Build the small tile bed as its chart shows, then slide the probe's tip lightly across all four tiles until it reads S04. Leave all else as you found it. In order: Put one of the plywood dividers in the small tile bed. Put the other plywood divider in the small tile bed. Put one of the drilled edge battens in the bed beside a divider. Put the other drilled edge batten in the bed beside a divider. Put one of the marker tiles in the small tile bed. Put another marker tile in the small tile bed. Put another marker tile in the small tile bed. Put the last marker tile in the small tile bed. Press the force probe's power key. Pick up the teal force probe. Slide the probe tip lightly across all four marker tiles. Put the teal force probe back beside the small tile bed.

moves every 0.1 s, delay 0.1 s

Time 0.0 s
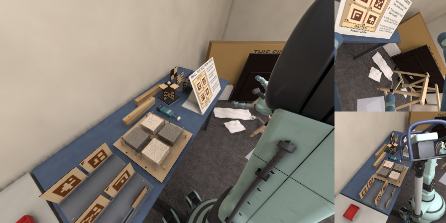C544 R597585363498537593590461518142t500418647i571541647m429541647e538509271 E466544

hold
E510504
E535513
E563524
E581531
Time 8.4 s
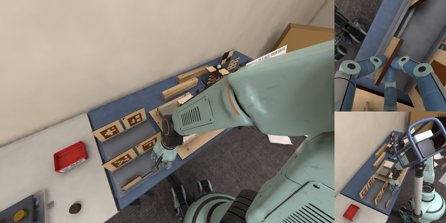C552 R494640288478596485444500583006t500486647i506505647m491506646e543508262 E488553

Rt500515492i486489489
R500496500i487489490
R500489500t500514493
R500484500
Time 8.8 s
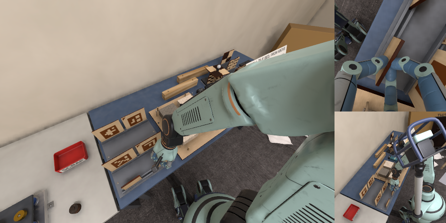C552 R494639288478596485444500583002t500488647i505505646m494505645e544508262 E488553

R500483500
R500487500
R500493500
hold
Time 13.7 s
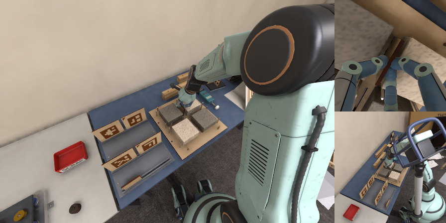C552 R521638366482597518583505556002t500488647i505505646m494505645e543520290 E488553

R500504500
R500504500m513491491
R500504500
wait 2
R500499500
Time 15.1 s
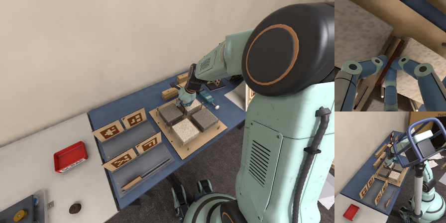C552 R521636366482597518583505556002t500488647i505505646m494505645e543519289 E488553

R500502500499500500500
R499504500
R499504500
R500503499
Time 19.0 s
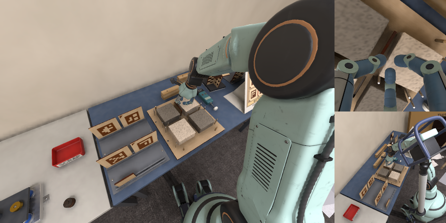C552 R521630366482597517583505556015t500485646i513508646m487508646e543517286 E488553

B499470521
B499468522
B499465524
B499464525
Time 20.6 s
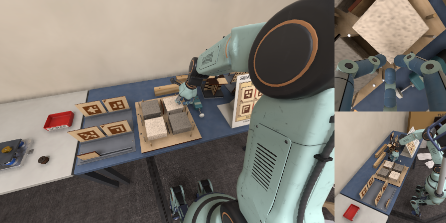C552 R521630366482597517583505556015t500485646i513508646m487508646e543517286 E488553

B499480514
B499483512
B500487509
B500490506
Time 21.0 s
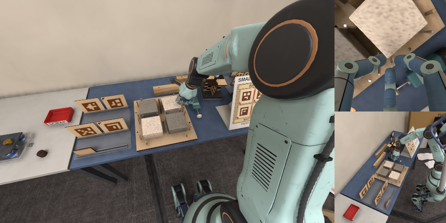C552 R521630366482597517583505556015t500485646i513508646m487508646e543518286 E488553

B500495504
hold
hold
hold
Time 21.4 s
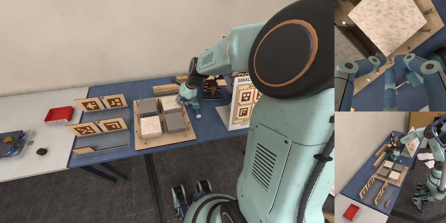C552 R521630366482597517583505556015t500485646i513508646m487508646e544517286 E488553

hold
R495492497t500496500i504502500m496502500
R486485492501499500500t500493500i506503500m494503500
R475480485502496500500t500494500
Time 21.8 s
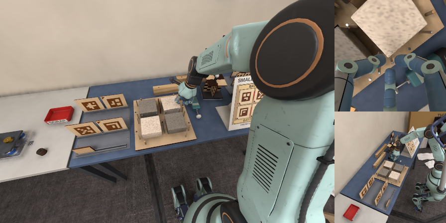C552 R519627365482597517582505556018t500483646i514509646m485508646e544517285 E488553

R465478479503494499500
R458482475504491499500
R454487474504489499500
R452492473505488499500
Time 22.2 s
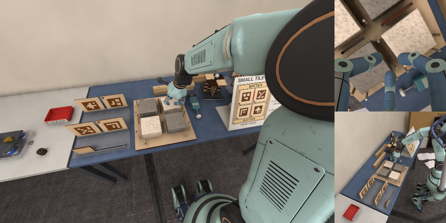C552 R504619356482596521576501565027t500478646i518511646m481511646e542513276 E488553

R452494473505488499500
R452497473505487499500
R452497474504486499500
R451498473503486499500
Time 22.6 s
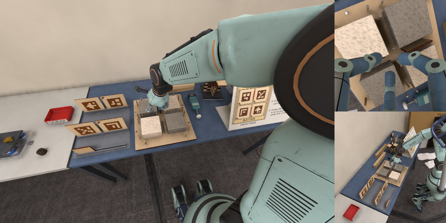C552 R483617345480595525562493578028t500478646i519511646m481511646e540511270 E488553

R452498473503486499500
R452498474502486500500
R451499474501486500500
R451499475501486499500
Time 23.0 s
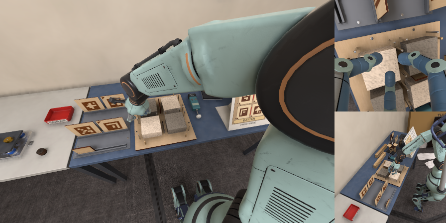C552 R462616333477594524545488589028t500478646i519511646m481511646e534511270 E488553

R451499475501485499500
R451499475499485499500
R452500476498485499500
R451501476498485499500
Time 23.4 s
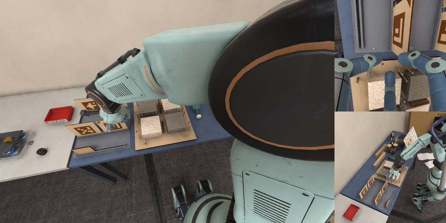C552 R441616322474595519524487596028t500478646i519511646m481511646e525515271 E488553

R451501476497485499500
R451502477496484499500
R451504478495484499500
R452509479494485499500
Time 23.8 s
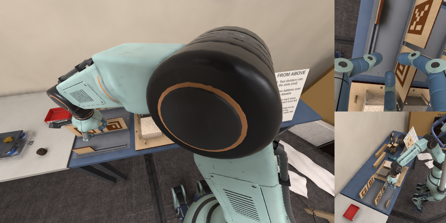C552 R420616312474596509501491600028t500478646i519511646m481511646e512521273 E488553

R455516480494486499500
R464524484496489500500
R475529490497492501500
R487528495498495501500
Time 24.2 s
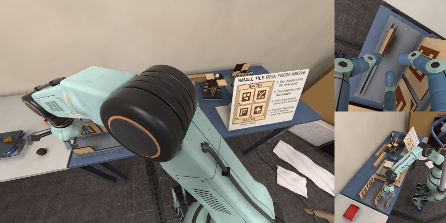C552 R403625304475597497483499598028t500478646i519511646m481511646e496533276 E488553

R494523498
R499513500
hold
hold
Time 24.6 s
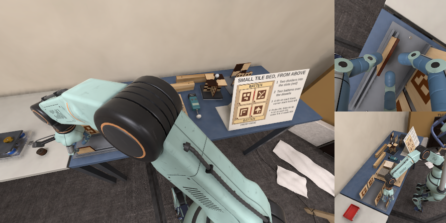C552 R400633303475597495480500598028t500478646i519511646m481511646e491538277 E488553

hold
R500508501
R500516501
R500519501
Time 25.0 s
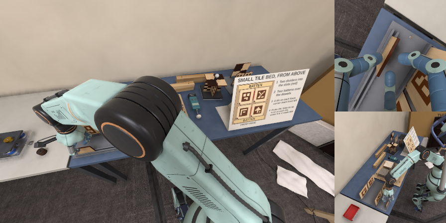C552 R400635303475597495480500598028t500478646i519511646m481511646e491539277 E488553

R500516501
R501509500
hold
R500500500
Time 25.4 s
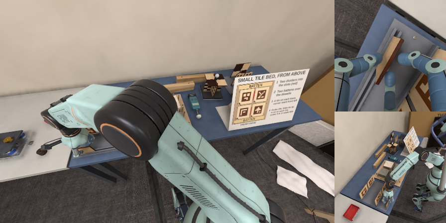C552 R400640303475597495480500598028t500478646i519511646m481511646e489541278 E488553

hold
Rt500504500i497498500m504498500
hold
Rt500504500m504498500
Rt500504500i497498500m504498500
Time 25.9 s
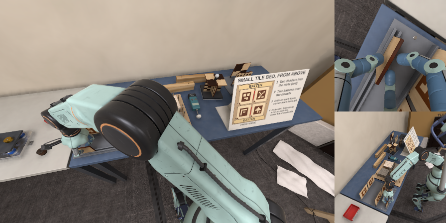C552 R400640303475597495480500598022t500481646i516510646m484509647e489541278 E488553

Rt500504500i497498500m504498500
Rt500504500i497498500m504498500
Rt500504500i496498500m504498500
Rt500504500i496498500m504498500
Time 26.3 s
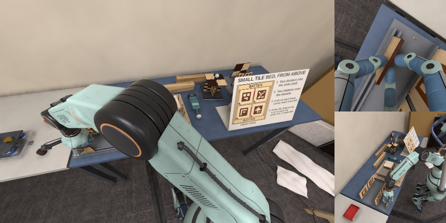C552 R400640303475597495480500598013t500486646i513508646m488507647e489541278 E488553

Rt500502500i496498500m505497500
Rt500499500i496497500m500499500
Ri496497500m499500499
Ri496497500
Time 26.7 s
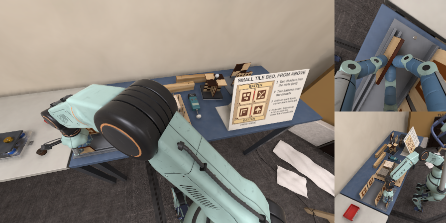C552 R400640303475597495480500598008t500486647i509506647m490506647e489541278 E488553

Ri495496500
Rt500502499i498498499m501499500
Rt500507497i493495495m507495497
Rt500512494i488492490m513492492
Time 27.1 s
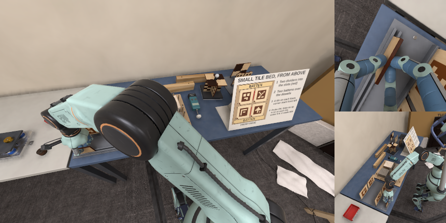C552 R400640303475597495480500598007t500485647i506505647m490506646e489541278 E488553

R500499500t500514493i486490489m515491490
R500492500
R500485500i488491491
R500482500
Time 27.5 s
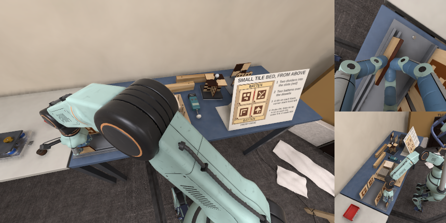C552 R400638303475597495480500598002t500487646i504504645m493504645e490541278 E488553

R500484500
R500491500
hold
hold
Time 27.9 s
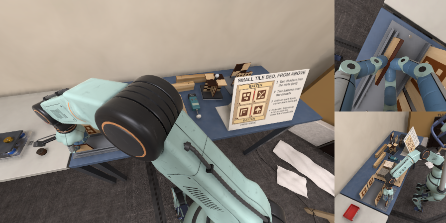C552 R400633303475597495480500598002t500487646i504504645m493504645e491538277 E488553

R505492502
R512483504500502500500
R523476508501506500500
R533474511502510500500
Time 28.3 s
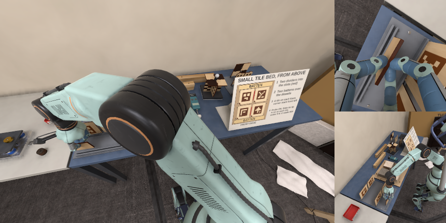C552 R404628304474597495482500598002t500487646i504504645m493504645e494536277 E488553

R539477513503514501500
R542483513503517501500
R541488512503518501500i487491491
R540490512502518501500
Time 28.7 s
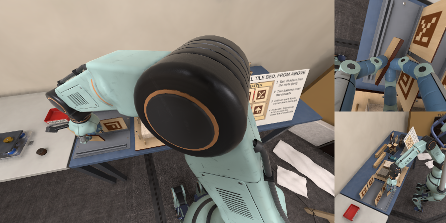C552 R421619310473596506504495600002t500487646i504504645m493504645e508524274 E488553

R539492512502518501500
R538493512501518502500
R538492511500518502500
R538492511500518501500
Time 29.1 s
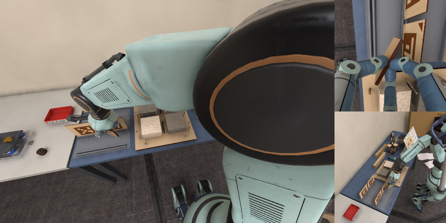C552 R438615316472595515531494595002t500487646i504504645m493504645e522516271 E488553

R537493511500518501500
R537493512499519501500
R537492512498519501500
R536493512497518501500
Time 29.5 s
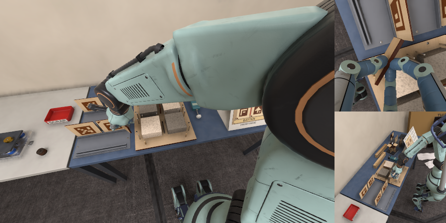C552 R454612321475594522556496583002t500487646i504504645m493504645e533511267 E488553

R537493512497518501500
R536493513498518501500
R536493514498518500500
R535494514497518500500
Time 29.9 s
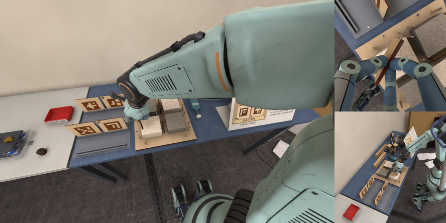C552 R470609327479595524576500565002t500487646i504504645m493504645e541508262 E488553

R535495514497518500500
R535497514497518500500
R534501515497518499500
R532506514498517499500
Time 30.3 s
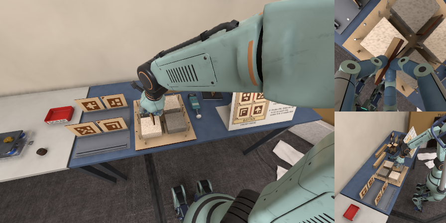C552 R485607333485596525591504542002t500487646i504504645m493504645e546507259 E488553

R526515512499515499500
R520524509499511499500
R512532506499507499500
R506537503
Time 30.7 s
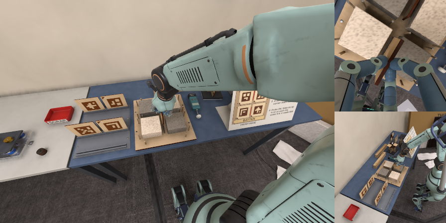C552 R496615338491596525597504523002t500487646i504504645m493504645e545508261 E488553

R502537501
R500535500
R500529500
R500522500
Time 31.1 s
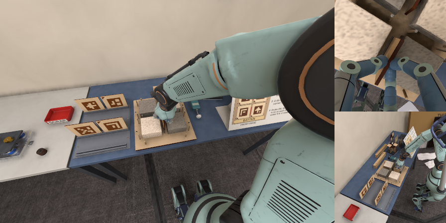C552 R497631338491597524598503522002t500487646i504504645m493504645e540510269 E488553

R500512500
hold
hold
hold
R500502499
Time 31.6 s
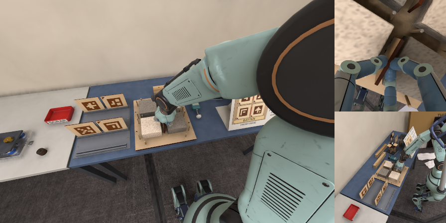C552 R497635338491597525598503522002t500487646i504504645m493504645e538512273 E488553

R500504499
R500504500501499501500
R500504500
R500504500500500500500
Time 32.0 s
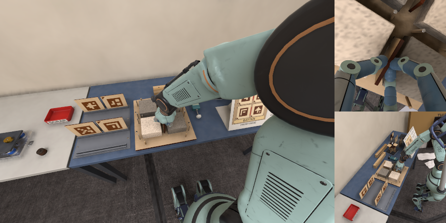C552 R497636338491596525597504522002t500487646i504504645m493504645e538512273 E488553

R500504500
R500504500
R500504500
R500503500
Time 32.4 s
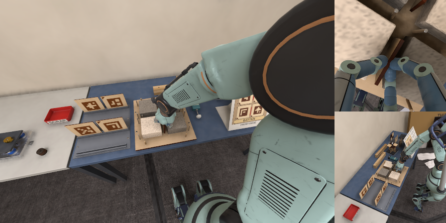C552 R497638338491596525597504522002t500487646i504504645m493504645e537513274 E488553

hold
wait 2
Rt500506497i493495495m507496496
Rt500499500i499500500m501500500
Rt500498500i502501500m498501500
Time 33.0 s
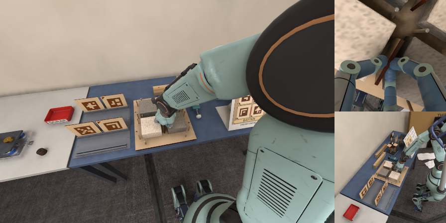C552 R497639338491596525597504522002t500487646i504504645m493504645e536513275 E488553

Rt500498500i502501500m498501500
hold
hold
R500498500i502501500m499500500
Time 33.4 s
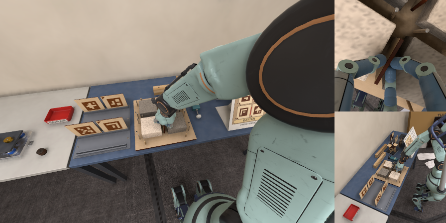C552 R497639338491596525597504522007t500484646i507506646m491506645e536513275 E488553

R500494500t500501500i505502501m498501501
R501488500i506502501m497501501
R501482500m497502501
R500481500
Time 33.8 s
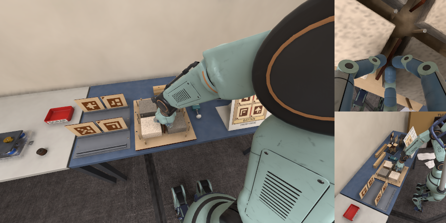C552 R497636338491596525597504522010t500485646i510507646m489506646e538512273 E488553

R500483500t500499500
R500489500i501500500
R500494500
hold
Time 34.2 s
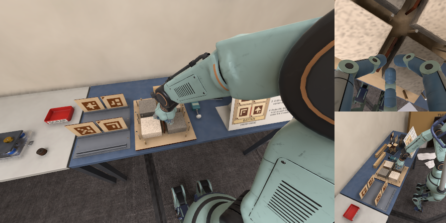C552 R497629338491596525597504522014t500485646i513508647m487508646e540510269 E488553

hold
Rm499500500
R501496503t500488500i511506500m489506500
R502488507500499500500t500476500i521512500m479512500
R503480515501496499500t500474500i523514500m477513500
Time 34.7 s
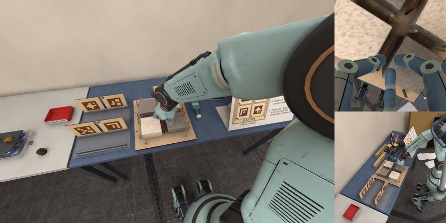C552 R497628338491596525597504522019t500482646i515508647m485509646e541510269 E488553

R506477523503491498500i517510500
R507481529504487497500m491505500
R507487533505485497500
R507492534505483496500
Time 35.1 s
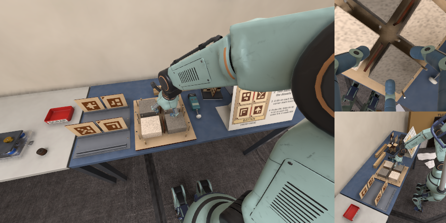C552 R499620347490596527594500534069t500457647i537521647m464521646e542510269 E488553

R508495533505483495500
R508497533505483495500
R507499532505483494500
R506499532505482494500
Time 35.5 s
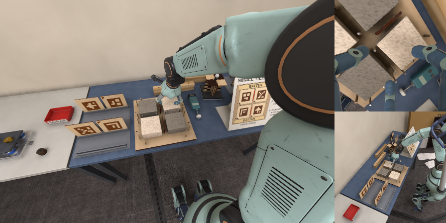C552 R502617362488595530582492556071t500456647i538522647m462522646e541512275 E488553

R506499532505482494500
R506499531505483494500
R506499532504483493500
R506499532504483493500
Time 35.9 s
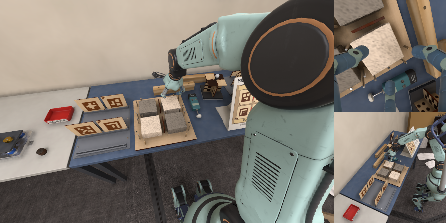C552 R505617376488594533563482575071t500456646i538522647m462522646e539516283 E488553

R506500532503483493500
R506500532503483492500
R506501532502484492500
R506501533501483493500
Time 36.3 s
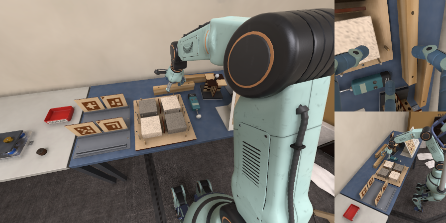C552 R507617390489593534539473588071t500456646i538522647m462522646e538522292 E488553

R506502533501483493500
R506503533500483492500
R505504532499483492500
R505507532499483493500
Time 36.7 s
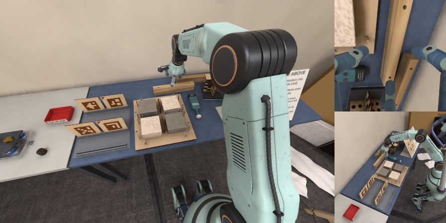C552 R510617404491595531512470595071t500456646i538522647m462522646e536532304 E488553

R505512531499484494500
R504520527499486494500
R503528521499489495500
R502530514499493497500
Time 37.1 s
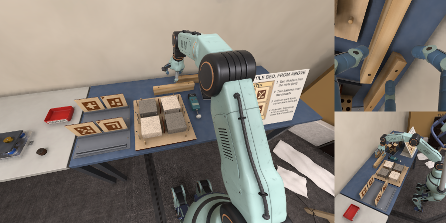C552 R512623416493596527487473595071t500456646i538522647m462522646e535547316 E488553

R501527508
R501518503500499500500
hold
R500502500
